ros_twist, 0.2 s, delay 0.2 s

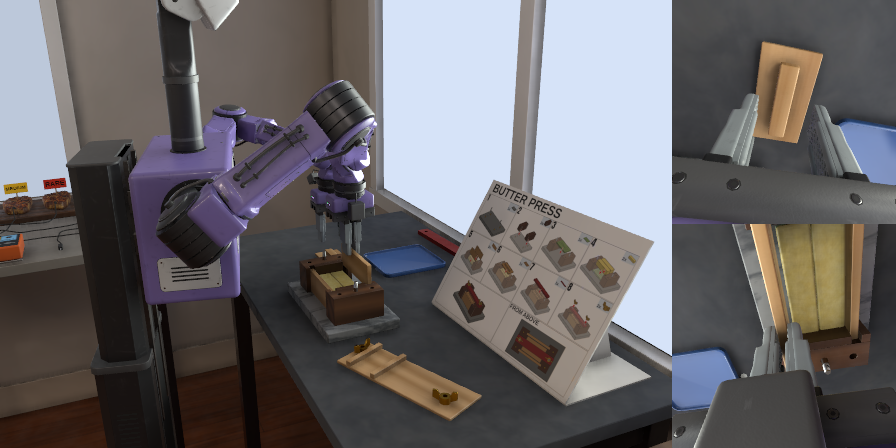R 370 61 128, 0 0 -100, -97 -23 0, 9. L 360 307 70, -1 0 -100, 97 23 -1, 46. Base. Camera 163 -1246 651, 13 93 -33, 99 -14 -3

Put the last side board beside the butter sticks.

right_twist: {linear: {x: 0.000, y: 0.001, z: -0.066}, angular: {x: 0.00, y: 0.00, z: 0.00}}
right_gripper: {position: 0.000}
left_twist: {linear: {x: 0.000, y: 0.000, z: 0.000}, angular: {x: 0.00, y: 0.00, z: 0.00}}
left_gripper: {position: 0.046}
cmd_vel: {linear: {x: 0.000, y: 0.000}, angular: {z: 0.00}}
